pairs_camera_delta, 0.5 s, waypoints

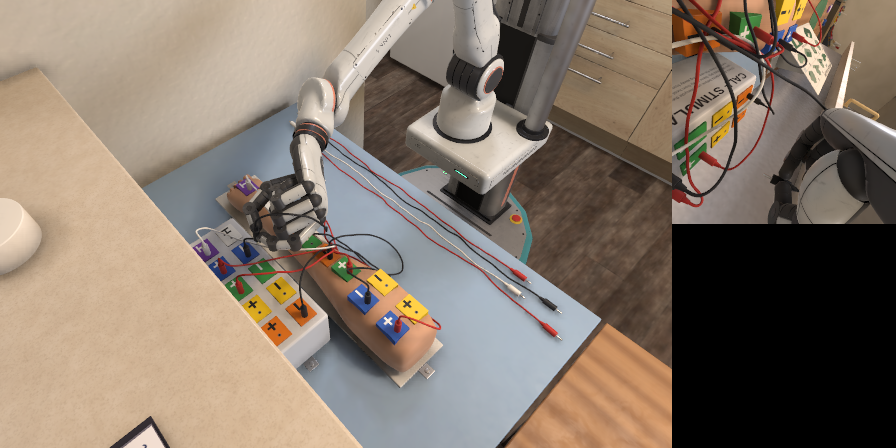R -141 20 768, -78 59 -20, 61 66 -43, 0, tips 24 53 155, 27 78 157, 9 64 89, -15 61 80, -31 59 73. Base. Camera 860, -3 -62 -79

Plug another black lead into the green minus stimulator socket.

position x=-6 y=+18 z=+24 rotation rx=-1.9 ry=+5.9 rz=-3.5 thumb thumb_x=+2 thumb_y=+18 thumb_z=-9 index index_x=+3 index_y=-17 index_z=-11 middle middle_x=+0 middle_y=+0 middle_z=-1 ring ring_x=+0 ring_y=+1 ring_z=-1 little little_x=+1 little_y=+0 little_z=+0 | base forward=+0 left=+0 turn_left=+0.0
